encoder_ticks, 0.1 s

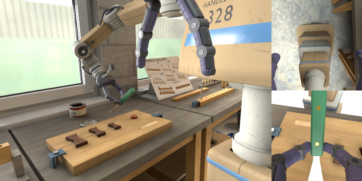R joints 89 81 -130 70 -83 52 46, 133 -487 128, -27 68 -68, 94 34 -4, 15, tips 0 -16 145, 0 16 146. L joints 121 -13 -90 90 -82 29 -74, 282 -27 316, 0 0 -100, 0 -100 0, 126, tips 0 75 146, 0 -74 147. Torso joints 533. Base. Camera 480 197 338, -51 -83 -22, -85 53 -4
3059,2970,570,2847,1104,2635,2572,15,0,-16,145,0,16,146,3420,1895,1024,3075,1112,2375,1202,126,0,75,146,0,-74,147,533,0,0,2048

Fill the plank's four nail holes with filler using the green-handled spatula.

3030,3031,605,2758,1159,2711,2657,0,0,7,134,0,-18,126,3420,1896,1023,3074,1112,2375,1201,126,0,75,146,0,-74,147,533,0,0,2048
